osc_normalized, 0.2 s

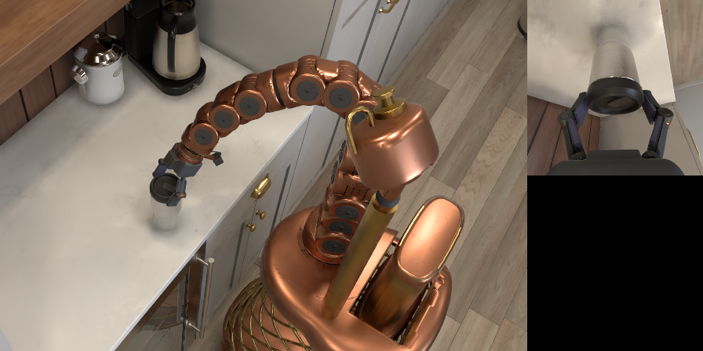R 440 225 162, 24 41 -88, -86 51 1, 80. Camera -116 947 1566, 22 -53 -82, -83 -54 12

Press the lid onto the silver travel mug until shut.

[-0.005, 0.001, -0.030, 0.000, 0.000, 0.000, -0.40]
